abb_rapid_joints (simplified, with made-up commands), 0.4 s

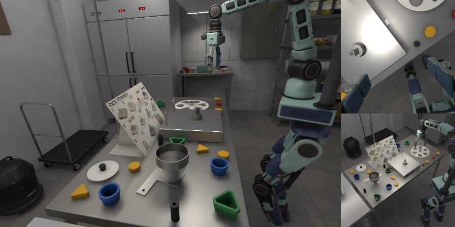R joints -42 13 -26 91 6 78 15, 455 161 342, -1 0 -100, 1 -100 0, 104. Torso joints 397. Base. Camera 39 1171 502, 55 -74 -38, -81 -58 -6
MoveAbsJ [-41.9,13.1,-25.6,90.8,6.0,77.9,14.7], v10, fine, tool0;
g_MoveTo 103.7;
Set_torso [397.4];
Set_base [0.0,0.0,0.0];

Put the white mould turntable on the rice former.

MoveAbsJ [-33.1,22.9,-26.2,87.9,10.6,71.7,4.0], v300, fine, tool0;
g_MoveTo 83.4;
